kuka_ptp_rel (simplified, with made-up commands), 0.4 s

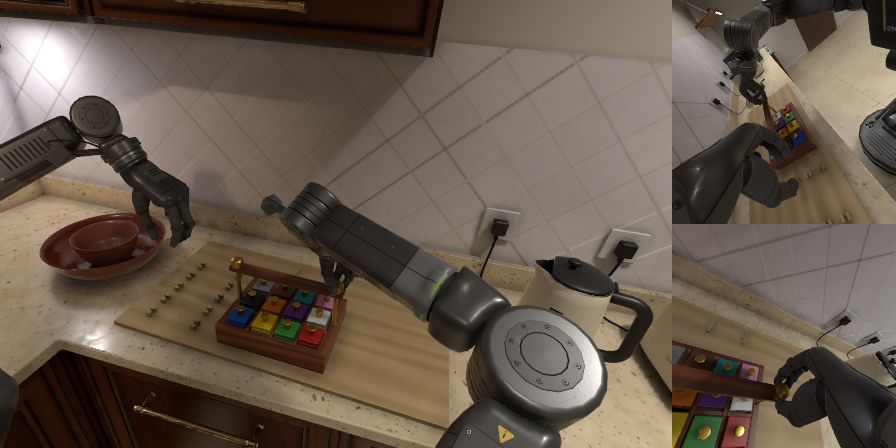R joints 118 28 -96 92 75 -90 83, 553 -116 168, 0 1 -100, 94 -35 0, 15, tips 9 33 124, 26 61 125, 6 65 126, -10 42 56, -22 42 51. L joints 114 44 -83 73 128 -91 -48, 496 206 228, -1 0 -100, -6 100 0, 30, tips 16 -24 124, 24 -69 126, 6 -69 125, -10 -40 66, -22 -39 59. Torso joints 275. Base. Camera 46 -227 588, 85 20 -49, 28 -96 8

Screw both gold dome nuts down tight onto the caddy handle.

R: PTP_REL {A1 1.57, A2 -0.08, A3 1.25, A4 -1.47, A5 1.40, A6 -1.53, A7 -1.96}
R: GRIP(25.3)
R: SET_thumb({thumb_x 0.8, thumb_y -8.1, thumb_z 0.7})
R: SET_index({index_x -0.3, index_y 6.1, index_z -0.4})
R: SET_middle({middle_x -0.3, middle_y 6.8, middle_z 0.5})
R: SET_ring({ring_x 0.2, ring_y -1.1, ring_z 0.8})
R: SET_little({little_x -0.4, little_y -1.0, little_z 1.1})
L: PTP_REL {A1 -0.02, A2 -0.01, A3 0.00, A4 -0.08, A5 0.00, A6 -0.03, A7 -0.06}
L: GRIP(30.4)
